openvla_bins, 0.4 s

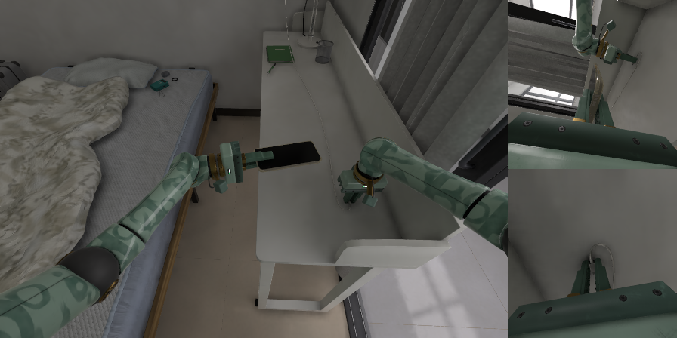R 294 91 706, 0 60 80, -100 2 -1, 10. L 38 -29 608, 98 -15 12, 1 65 76, 10. Camera 1360, 0 -65 -76

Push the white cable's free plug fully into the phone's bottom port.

127 126 125 128 128 128 1 128 128 128 128 128 128 1
